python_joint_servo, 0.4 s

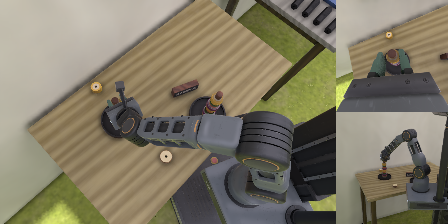R joints 38 20 115 91 -33 116, 403 -399 230, 13 -79 -59, -98 -17 2, 34. Torso joints 505. Base. Camera 420 -54 1000, -20 -31 -93, -93 36 8
arm.servo_j([0.665, 0.341, 2.005, 1.588, -0.577, 2.031])
arm.gripper.move(0.034)
torso.move(0.505)
base.move(0.000, 0.000, 0.000)

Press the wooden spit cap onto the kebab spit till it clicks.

arm.servo_j([0.555, 0.129, 2.104, 1.805, -0.674, 1.855])
